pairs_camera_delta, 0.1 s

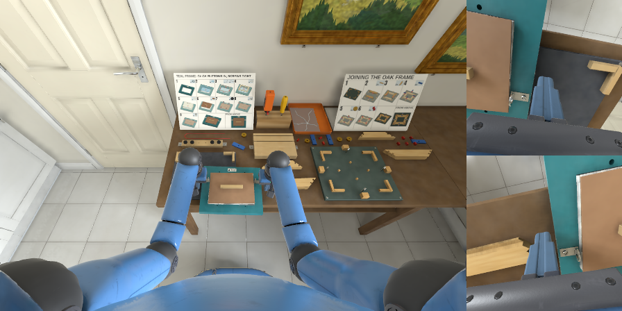R 148 140 894, -4 54 84, -100 -3 -3, 0. L -158 130 885, -4 54 84, -100 -3 -3, 0. Base. Head 0 55. Camera 856, 0 -57 -82

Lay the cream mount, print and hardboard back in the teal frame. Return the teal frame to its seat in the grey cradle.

R: position x=-3 y=+14 z=+20 rotation rx=+0.0 ry=+0.1 rz=+0.1 | L: position x=+0 y=+12 z=+21 rotation rx=+0.0 ry=+0.3 rz=+0.4 | base forward=+0 left=+0 turn_left=+0.0 | head pan=-0.1 tilt=+0.0
